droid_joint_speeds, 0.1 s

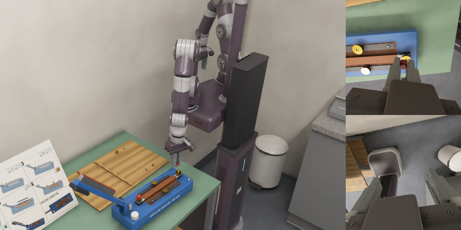R joints 20 18 -8 144 0 26 -20, 303 -279 252, 0 0 -100, 0 -100 0, 94. L joints 120 -4 62 109 1 13 -141, -57 392 136, 1 0 -100, -33 -94 0, 15. Torso joints 778. Base. Camera -788 1408 1127, 51 -69 -51, -78 -62 5

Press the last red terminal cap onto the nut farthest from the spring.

[0.01, 0.01, 0.01, -0.01, 0.00, -0.01, -0.01, 0.00, 0.09, 0.06, -0.07, 0.05, -0.01, -0.04, -0.08, 1.00, 0.002, 0.000, 0.000, 0.00]
